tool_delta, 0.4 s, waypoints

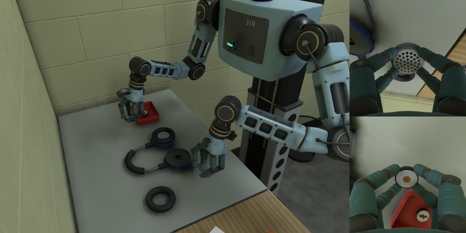R -212 623 926, -29 94 -17, -75 -11 65, 19, tips 19 -19 130, 19 16 130, -19 16 131, -19 -19 131. L 75 619 614, -29 95 -8, 55 10 -83, 28, tips 19 22 130, 19 -22 131, -19 -22 130, -19 23 130. Base. Camera 705, -2 56 83, 100 3 0

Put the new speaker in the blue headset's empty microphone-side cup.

R516333486505487500485t500504499i500495499m500491497r500508497 L500500500500500500485t499486496i506525489m506525490r506474489 B500500500
